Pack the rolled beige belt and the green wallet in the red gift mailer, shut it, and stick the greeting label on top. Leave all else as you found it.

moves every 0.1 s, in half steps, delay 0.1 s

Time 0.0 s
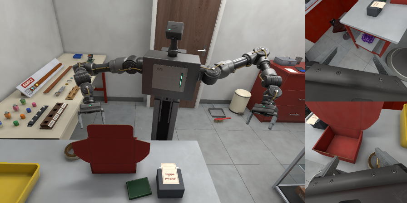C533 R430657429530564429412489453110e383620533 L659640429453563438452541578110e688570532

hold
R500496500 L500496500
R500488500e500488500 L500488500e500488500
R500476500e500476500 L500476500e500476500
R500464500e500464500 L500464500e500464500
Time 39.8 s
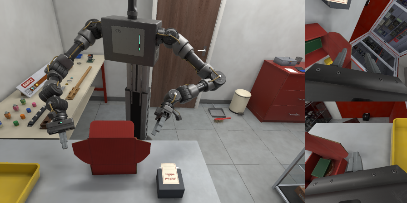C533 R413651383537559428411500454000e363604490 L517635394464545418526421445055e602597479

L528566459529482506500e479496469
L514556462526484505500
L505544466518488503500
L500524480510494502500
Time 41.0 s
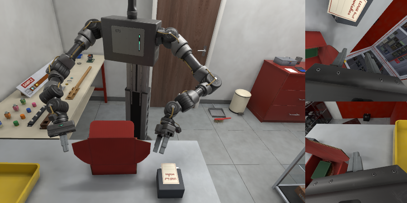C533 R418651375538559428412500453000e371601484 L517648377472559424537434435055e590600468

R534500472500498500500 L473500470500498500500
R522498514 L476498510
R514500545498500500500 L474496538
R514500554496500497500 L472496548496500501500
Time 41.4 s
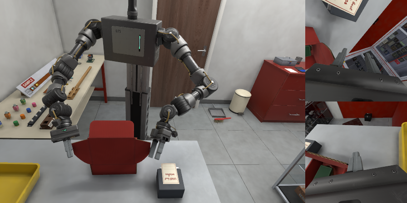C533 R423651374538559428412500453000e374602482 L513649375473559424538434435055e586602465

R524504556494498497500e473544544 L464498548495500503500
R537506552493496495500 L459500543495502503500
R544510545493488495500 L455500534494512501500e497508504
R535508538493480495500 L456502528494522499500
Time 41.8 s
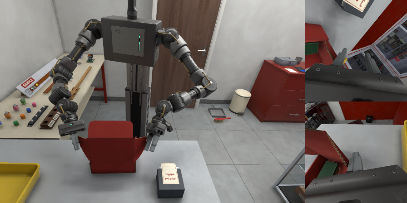C533 R428652385542554427413500450000e368609491 L506649384470556423535431436055e587605468

R536508534493470495500 L452500525494532497500
R535510531493466495500 L450500525494538497500
R531510518493464495500 L456500518494538497500
R529508508495466495500 L463502511497538495500
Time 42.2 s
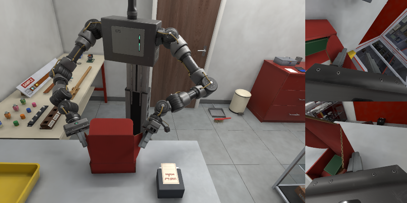C533 R434654390559549436426500432000e367609491 L497649389453554430517428433055e587603467

R527510505497476495500 L470504508501532496500
R525512507498488498500 L474506507502524498500
R519512506500494500500 L481502504502514500500
L487500502
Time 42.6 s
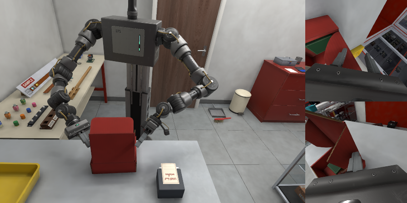C533 R438655392567546442435500424000e369608489 L493650390443556440503428431055e587601465

R504506501
hold
hold
hold
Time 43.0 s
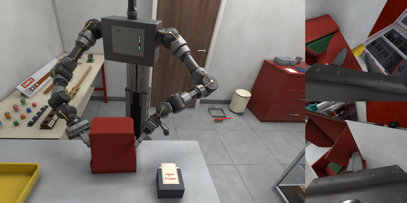C533 R438655392567546442435500424000e370608489 L492650390443556440502428430055e586601464

R501512515 L491504517500504500500
R497520528 L487510534499506496500
R495528538502498500500 L484514548497510493500
R495526538500496500500 L484514550497510493500
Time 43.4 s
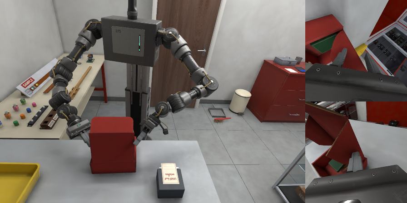C533 R438658396567547443435500424000e367610492 L491651396442558442497428431055e587602466

R497530534 L486518548497512493500
R500534529 L488522549498516491500
R502536523 L490532543498518491500
R498536518 L489538535498518489500
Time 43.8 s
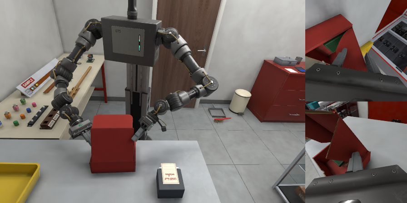C533 R437665402568546444436500423000e366614497 L489655405440560447486427434055e588603468

R498530512 L489536524499520485500
R499526506 L489530514497522483500
R501520504 L491526506497522483500e484490478
R502518502 L493526507497520485500e486490479
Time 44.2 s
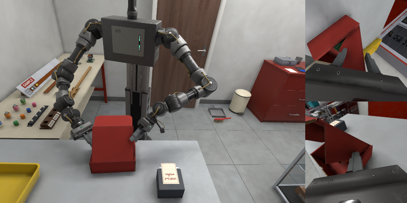C533 R437670404568547444436500423000e367616498 L487661409439565455469428439055e586603466

R500510500 L495516503498512489500e491494486
R500504500
hold
hold
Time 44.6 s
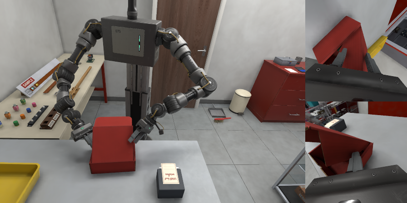C533 R437672404568547444436500423000e367616498 L486663409440567457462428441055e585602464

R480488498 L502502500502506492492
R460474498 L506504499503510484500
R444454503502500502500 L510504500505514476500
R444438516503498505500 L512504500505518473500
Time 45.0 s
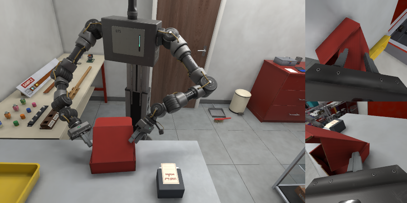C533 R431667405568547444436500423000e362613499 L487663409444573461452433443048e583599460

R451418529502498509500 L515502497505520473500
R467408542502498509500 L517504497505518474500
R488402553504496509500 L514512491504514478500
R507404558506496509500 L511520486503512482500
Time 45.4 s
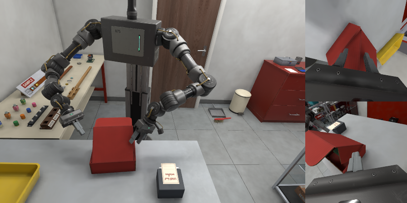C533 R423649413566553446437498422000e347605504 L490664408453583470435444448048e579594454

R531410561508496512500 L506526479504508489500
R551422563508496512500 L504526478
R572438561508496510500e512478470 L502518482500500498500
R587454558508498510500
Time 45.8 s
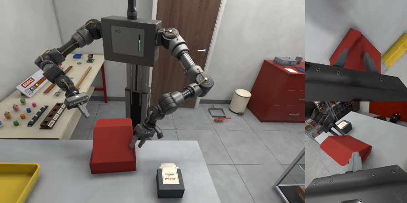C533 R432633425562560450439497421000e344598502 L491668404456586473430449450048e575594452

R600470552508498510500
R605488547510498510500
R608506540510496510500
R608520533510496510500
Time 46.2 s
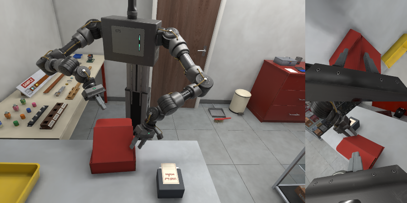C533 R453629435558567455441498419000e356596489 L491669404456586473430449450048e574594452

R601536526511498508500
R592544520509498508500
R573544514507500505500
R551536508506500503500
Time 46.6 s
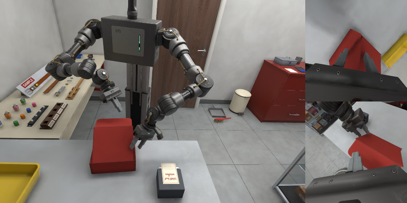C533 R472637439555573460442499419000e374599481 L491669404456586473430449450048e574594452

R526520505
hold
R498500500
hold
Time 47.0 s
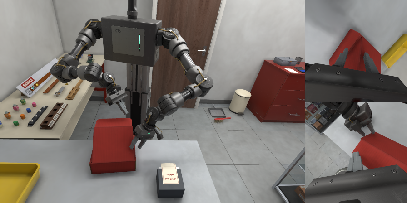C533 R475640440555574461442500419000e377601480 L491669404456586473430449450048e574594452

hold
hold
R499520504500498502500 L502500502
R498540508500498500500 L502500502500498500500
R498550508498502498500 L501500504
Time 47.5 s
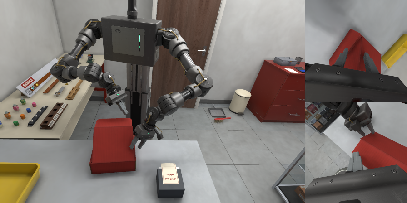C533 R475643440555574461442500418000e377603482 L491669404456586473430449450048e575594452

R500552502495504493500 L501502504500498500500
R501552494492508488500 L501504506
R500552488489512486500 L499504506500500498500
R502550480487514485500 L499506506
